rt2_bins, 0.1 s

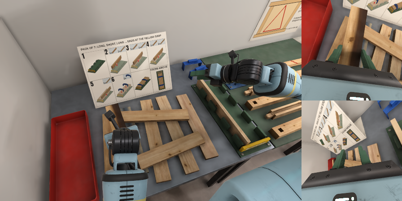R 548 18 202, 71 43 -56, 0 -79 -62, 40. L 445 387 95, 61 2 -79, 4 -100 0, 57. Base. Camera 97 390 699, 60 -22 -77, -33 -94 1

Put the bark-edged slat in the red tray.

0 128 128 128 128 128 128 163 130 147 128 128 128 127 145 128 128 128
